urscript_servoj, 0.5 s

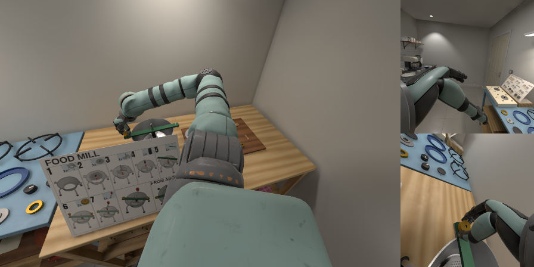R joints 10 93 -25 105 75 -52 62, 431 -497 166, 0 1 -100, 96 -27 -1, 19, tips 9 23 104, 18 53 105, 4 56 105. L joints 28 122 18 134 -122 70 -71, 391 250 585, 70 -47 -54, -67 -69 -27, 81, tips 13 10 103, 18 -89 104, 3 -89 105. Torso joints 357. Base. Head -80 43. Camera 22 -82 633, 10 -72 -69, -98 -17 3
servoj([0.1791, 1.6248, -0.4287, 1.8370, 1.3137, -0.9067, 1.0816]) # right
rq_move(196) # right
set_thumb([0.009, 0.023, 0.104]) # right
set_index([0.018, 0.053, 0.105]) # right
set_middle([0.004, 0.056, 0.105]) # right
servoj([0.4955, 2.1365, 0.3094, 2.3311, -2.1374, 1.2143, -1.2403]) # left
rq_move(0) # left
set_thumb([0.013, 0.010, 0.103]) # left
set_index([0.018, -0.089, 0.104]) # left
set_middle([0.003, -0.089, 0.105]) # left
set_torso([0.357])
set_base([0.000, 0.000, 0.0000])
set_head([-1.3969, 0.7543])

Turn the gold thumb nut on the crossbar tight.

servoj([0.2280, 1.5875, -0.4448, 1.8761, 1.2255, -1.1196, 1.4399]) # right
rq_move(242) # right
set_thumb([0.018, 0.049, 0.094]) # right
set_index([0.017, 0.037, 0.099]) # right
set_middle([0.004, 0.046, 0.101]) # right
servoj([0.4968, 2.1365, 0.3100, 2.3310, -2.1356, 1.2149, -1.2414]) # left
set_base([0.000, 0.000, -0.0001])
